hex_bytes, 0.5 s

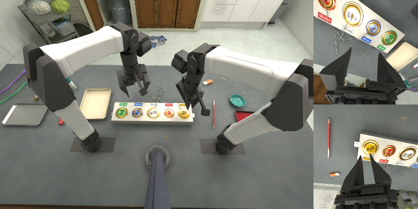R 152 519 296, -1 100 0, -93 -1 -37, 23. L -89 486 350, -1 100 0, -96 -1 -28, 75. Camera 629, 0 86 51, 100 0 0

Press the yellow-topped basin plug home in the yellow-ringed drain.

7998C48B28077F1690B238007FF80080080080000E
